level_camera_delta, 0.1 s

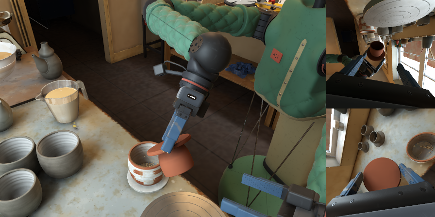R 12 397 431, -43 76 -48, 2 54 84, 101. L 141 408 307, -82 13 56, -57 -31 -76, 96. Base. Camera 629, 0 58 81, 100 -1 0

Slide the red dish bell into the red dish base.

R481511537518496520490 L500500500 B500500500
